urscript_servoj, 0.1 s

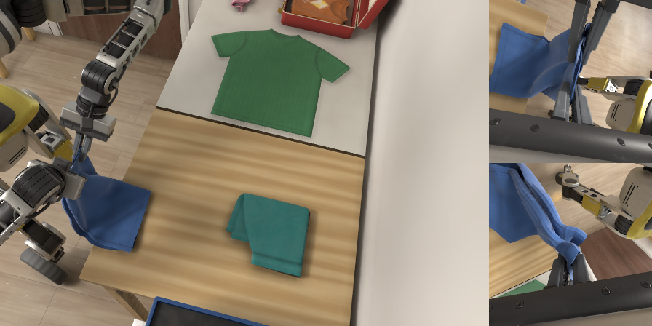R joints 51 26 -53 114 91 -98 157, 304 -12 990, -36 42 -84, -93 -27 26, 8. L joints 79 53 -90 135 88 -53 10, 288 44 989, -5 -58 -81, -93 -27 25, 6. Torso joints 454. Base. Camera 823 -217 1836, -19 47 -86, 87 50 8
servoj([0.8862, 0.4538, -0.9295, 1.9890, 1.5843, -1.7078, 2.7328]) # right
rq_move(238) # right
servoj([1.3812, 0.9251, -1.5779, 2.3618, 1.5356, -0.9318, 0.1749]) # left
rq_move(242) # left
set_torso([0.454])
set_base([0.000, 0.000, 0.0000])

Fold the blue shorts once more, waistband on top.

servoj([0.8986, 0.4161, -0.9467, 1.9124, 1.5619, -1.7025, 2.6926]) # right
rq_move(240) # right
servoj([1.3658, 0.9515, -1.5762, 2.3137, 1.5776, -0.9287, 0.0834]) # left
rq_move(243) # left
set_base([0.000, 0.000, 0.0001])
